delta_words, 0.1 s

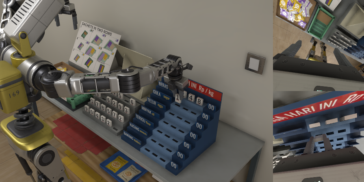R 187 814 1261, 18 97 18, 71 0 -70, 29. L -393 573 1614, 0 100 0, 88 0 -47, 110. Base. Camera 1043, -1 53 85, 100 2 0

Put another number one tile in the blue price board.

R down 3 away 1 tipaway 0 close 10 L right 0
